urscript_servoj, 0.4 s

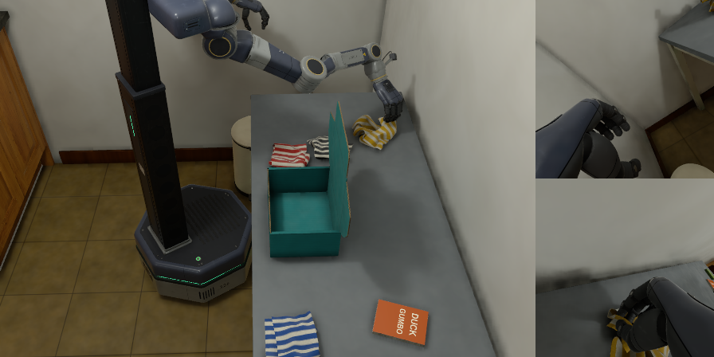R joints 28 65 -72 35 21 -81 96, 636 -425 852, 1 -4 -100, 12 -99 4, 0, tips 16 44 121, 21 59 124, 4 58 124, -13 56 122, -28 58 109. L joints 71 96 -117 106 79 -18 12, 489 251 942, 12 -7 -99, -86 49 -14, 43, tips 15 -18 124, 21 -76 125, 4 -76 125, -12 -76 122, -27 -78 109. Torso joints 610. Base. Camera -577 -1520 2044, 39 61 -69, 84 -54 0
servoj([0.4909, 1.1404, -1.2504, 0.6156, 0.3737, -1.4160, 1.6678]) # right
rq_move(255) # right
set_thumb([0.016, 0.044, 0.121]) # right
set_index([0.021, 0.059, 0.124]) # right
set_middle([0.004, 0.058, 0.124]) # right
set_ring([-0.013, 0.056, 0.122]) # right
set_little([-0.028, 0.058, 0.109]) # right
servoj([1.2402, 1.6743, -2.0393, 1.8466, 1.3726, -0.3143, 0.2159]) # left
rq_move(142) # left
set_thumb([0.015, -0.018, 0.124]) # left
set_index([0.021, -0.076, 0.125]) # left
set_middle([0.004, -0.076, 0.125]) # left
set_ring([-0.012, -0.076, 0.122]) # left
set_little([-0.027, -0.078, 0.109]) # left
set_torso([0.610])
set_base([0.000, 0.000, 0.0000])

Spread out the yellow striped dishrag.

servoj([0.5843, 1.1625, -1.2715, 0.8527, 0.3613, -1.5138, 1.6005]) # right
rq_move(254) # right
set_thumb([0.016, 0.048, 0.119]) # right
set_index([0.021, 0.054, 0.123]) # right
set_middle([0.004, 0.057, 0.124]) # right
servoj([1.2395, 1.6712, -2.0407, 1.8455, 1.3676, -0.3140, 0.2183]) # left
set_thumb([0.015, -0.018, 0.125]) # left
set_torso([0.611])
set_base([0.000, 0.000, -0.0002])
